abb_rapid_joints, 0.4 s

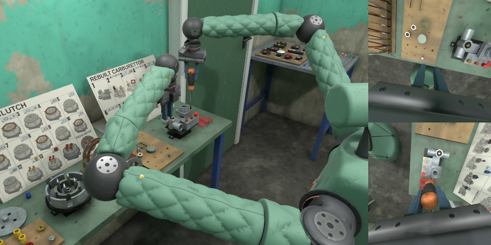R joints 136 34 -120 92 126 -88 115, 780 -175 1113, 0 0 -100, 92 38 0, 31. L joints 104 32 -82 101 -75 102 -109, 733 44 1027, 0 0 -100, 0 -100 0, 21. Torso joints 451. Base. Camera 49 835 1626, 52 -68 -52, -79 -61 2
T_ROB_R: MoveAbsJ [135.6,34.4,-120.1,92.4,125.6,-88.0,114.9], vmax, fine, tool0;
T_ROB_R: g_MoveTo 31.0;
T_ROB_L: MoveAbsJ [104.0,31.6,-81.8,100.6,-75.5,102.5,-108.7], vmax, fine, tool0;
T_ROB_L: g_MoveTo 20.8;
Set_torso [451.3];
Set_base [0.0,0.0,0.0];

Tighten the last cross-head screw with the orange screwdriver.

T_ROB_R: MoveAbsJ [140.1,31.9,-127.4,92.1,130.3,-84.3,153.8], vmax, fine, tool0;
T_ROB_R: g_MoveTo 0.0;
T_ROB_L: MoveAbsJ [104.0,31.5,-81.7,100.6,-75.5,102.5,-108.7], vmax, fine, tool0;
